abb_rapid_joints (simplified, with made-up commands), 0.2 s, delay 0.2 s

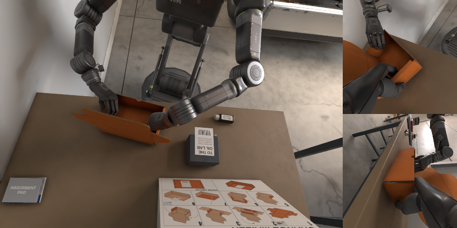R joints 37 41 -39 90 83 -43 -90, 571 -175 826, 68 11 -72, -4 99 11, 10, tips 16 39 124, 21 64 124, 4 64 125, -13 63 122, -28 65 109. L joints 68 19 -64 66 78 -75 -55, 561 68 834, 11 20 -97, 2 98 20, 5, tips 20 -49 121, 23 -69 125, 4 -70 126, -13 -63 118, -28 -93 108. Torso joints 275. Base. Camera 823 119 1570, -42 -4 -90, -31 95 10
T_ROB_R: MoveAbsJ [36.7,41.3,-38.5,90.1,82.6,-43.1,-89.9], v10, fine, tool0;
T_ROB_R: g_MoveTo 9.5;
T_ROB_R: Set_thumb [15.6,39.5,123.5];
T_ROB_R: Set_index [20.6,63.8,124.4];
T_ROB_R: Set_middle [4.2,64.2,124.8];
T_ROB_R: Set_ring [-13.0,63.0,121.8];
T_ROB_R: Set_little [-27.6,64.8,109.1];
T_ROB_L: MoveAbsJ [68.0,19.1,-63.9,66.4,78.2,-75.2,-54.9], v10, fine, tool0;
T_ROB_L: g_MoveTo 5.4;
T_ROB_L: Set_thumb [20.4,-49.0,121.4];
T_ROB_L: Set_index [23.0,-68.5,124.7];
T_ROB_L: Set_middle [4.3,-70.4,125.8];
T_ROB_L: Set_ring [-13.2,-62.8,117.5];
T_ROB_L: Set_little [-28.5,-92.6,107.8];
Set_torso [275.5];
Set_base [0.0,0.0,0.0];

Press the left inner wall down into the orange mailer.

T_ROB_R: MoveAbsJ [36.7,41.3,-38.5,90.2,82.5,-43.1,-89.8], v20, fine, tool0;
T_ROB_R: g_MoveTo 0.0;
T_ROB_R: Set_thumb [15.7,46.1,121.4];
T_ROB_R: Set_index [20.8,64.4,124.7];
T_ROB_R: Set_middle [4.2,64.1,124.8];
T_ROB_R: Set_ring [-12.7,60.8,120.8];
T_ROB_R: Set_little [-27.2,64.5,108.9];
T_ROB_L: MoveAbsJ [68.0,19.0,-63.9,66.7,78.0,-74.8,-54.3], v20, fine, tool0;
T_ROB_L: g_MoveTo 0.0;
T_ROB_L: Set_thumb [18.5,-79.0,103.3];
T_ROB_L: Set_index [21.6,-53.5,120.1];
T_ROB_L: Set_middle [4.4,-70.3,125.9];
T_ROB_L: Set_ring [-11.8,-50.0,111.9];
T_ROB_L: Set_little [-27.9,-92.9,107.6];
